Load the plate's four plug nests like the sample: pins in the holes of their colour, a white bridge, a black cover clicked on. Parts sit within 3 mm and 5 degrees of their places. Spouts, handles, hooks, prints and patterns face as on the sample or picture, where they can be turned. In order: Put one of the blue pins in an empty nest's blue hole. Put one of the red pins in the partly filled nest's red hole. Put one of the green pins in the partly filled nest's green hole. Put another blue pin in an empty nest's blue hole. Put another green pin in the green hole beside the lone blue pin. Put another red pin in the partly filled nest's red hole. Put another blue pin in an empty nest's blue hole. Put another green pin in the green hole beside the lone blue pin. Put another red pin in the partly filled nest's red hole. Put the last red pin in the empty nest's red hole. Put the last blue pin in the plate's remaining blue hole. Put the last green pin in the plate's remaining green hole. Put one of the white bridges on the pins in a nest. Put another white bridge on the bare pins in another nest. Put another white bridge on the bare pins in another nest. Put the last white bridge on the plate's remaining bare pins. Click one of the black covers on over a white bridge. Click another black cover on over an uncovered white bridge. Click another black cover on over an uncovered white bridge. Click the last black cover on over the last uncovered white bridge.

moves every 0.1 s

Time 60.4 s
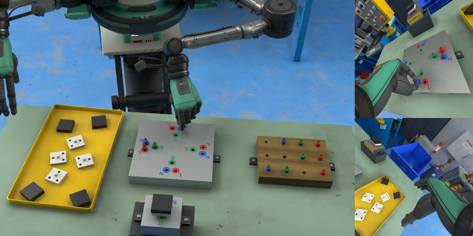C543 R402680470500600499515500401096t515488623i521606624m504606625r487607622l472604602e354674554 L504737502502600500466500594000t515464624i516442625m507455563r490458556l478459551e573681558

hold
hold
hold
Lt501494498i500506498
Lt499500500i500501500
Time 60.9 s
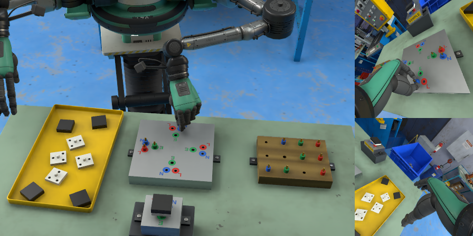C543 R402680470500600499515500401096t515488623i521606624m504606625r487607622l472604602e354674554 L504737502502600500466501594001t515464624i516441625m507455563r490458556l478459551e573681558

L500498500t500501500i500499500
L500497500t500501500i500498500
L501492500t501502500i500498500
L502487500t501503500i500497500e502491501
L506477498500501500500t500506500i499494500m500500502r500501504l500501501
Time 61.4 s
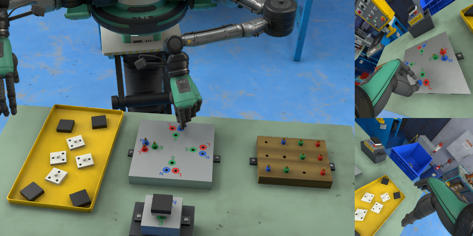C543 R402680470500600500515500401096t515488623i521606624m504606625r487607622l472604602e354674554 L505733501502600500466501594006t515468624i516438625m507455563r490458556l478459551e573680558

L512472494500501501500i499495500m500501507l500502505
L527475485500502501500t500504500m500500505r500503504
L540483478501503501500m500500503r500501505l500501503
L548492473501503500500m500500502r500500504l501500502
L549497472500503500500r500499503l501500502e517498522
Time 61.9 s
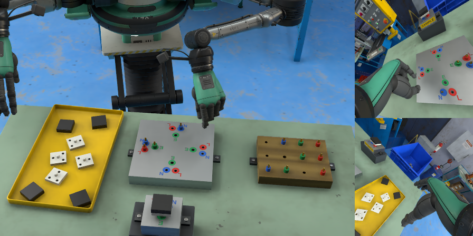C543 R402680470500600499515499401096t515488623i521606624m504606625r487607622l472604602e354674554 L522724492500600501470499596012t515472624i515433626m507456569r490460564l478461557e581676566

L549500472500503500500m500500502r500500502e514499519
L549499472500504500500m500500502r500500502l500500502e512500517
L549501473500504500500l500500502e509502513
L549499472499503500500m499500502
L549500472499503500500m499500502
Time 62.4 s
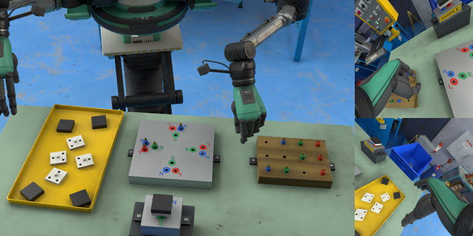C543 R402680470500600499515500401096t515488623i521606624m504606625r487607622l472604602e354674553 L547724478500600501476499597012t515472624i515433626m506456572r490460566l478461559e587676574

L548500472500503500500m500500502
L548501473500504500500m500500502
L546502473500504500500
L542508476499503500500
L536515480499502500500e494503490
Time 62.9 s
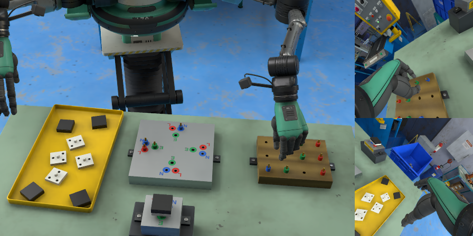C543 R402680470500600499515499401096t515488623i521606624m504606625r487607622l472604602e354674553 L571726465500600501482499598012t515472624i515433626m506457574r490460566l478461559e585678572

L523522487
L511524493
L502524499
L500517500500501500500
L499509500
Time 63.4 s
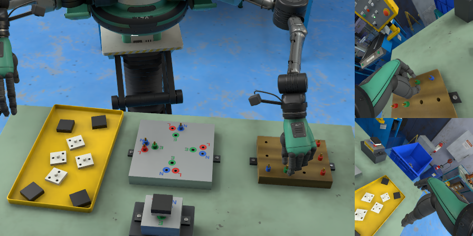C543 R402680470500600500515500401096t515488623i521606624m504606625r487607622l472604602e354674554 L576737463500600500483500599012t515472624i515433626m506457574r490460566l478461559e584681570

L499503500500500500500
L499500500
hold
hold
L500501500
L500502500t500497500i500503500
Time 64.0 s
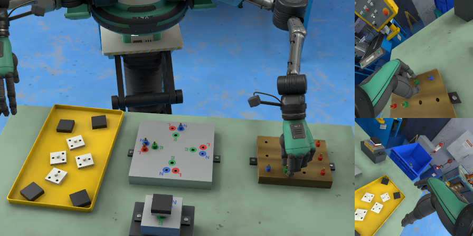C543 R402680470500600499515500401096t515488623i521606624m504606625r487607622l472604602e354674554 L576737463500600500483500599012t515472624i515433626m506457574r490460566l478461559e584682570

Lt500495500i500505500
Li500506500
Lt500496500i501506500
Lt500496500i501506500
Lt500496500i501506500
